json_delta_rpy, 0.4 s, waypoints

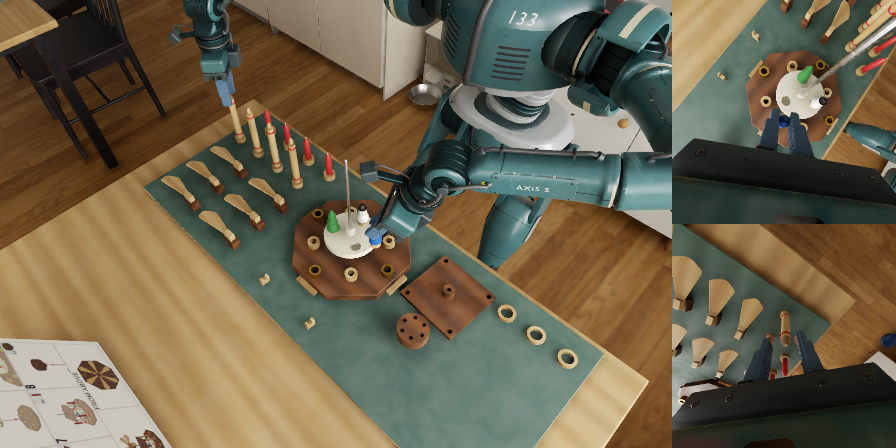R 443 -413 147, 0 1 -100, -70 -71 -1, 34. L 485 75 153, 20 -45 -87, -91 -42 1, 14. Base. Camera 864 421 833, -39 -46 -79, -72 69 -5

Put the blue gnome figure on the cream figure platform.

{"right": {"position": {"x": -0.5, "y": -0.1, "z": 0.6}}, "left": {"position": {"x": 9.9, "y": -39.2, "z": -22.8}, "rotation": {"roll": -0.4, "pitch": -0.1, "yaw": -3.5}, "grip": 0.00}, "base": {"forward": -0.3, "left": -0.3, "turn_left": 0.0}}
